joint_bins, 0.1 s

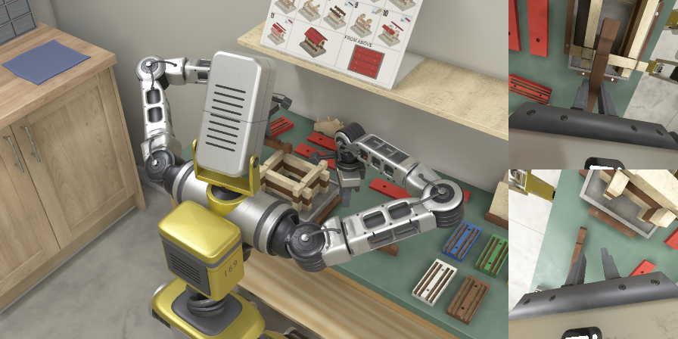R joints 114 46 -97 125 -71 88 -54, 335 -144 112, 0 1 -100, 75 66 1, 28. L joints 125 47 -109 113 -62 84 -29, 383 163 146, -1 -10 -99, -100 1 1, 17. Torso joints 329. Base. Camera -650 -665 1198, 57 48 -66, 62 -79 -4

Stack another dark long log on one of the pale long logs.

128 140 122 134 123 127 143 66 126 110 130 120 129 126 136 1 128 128 128 128
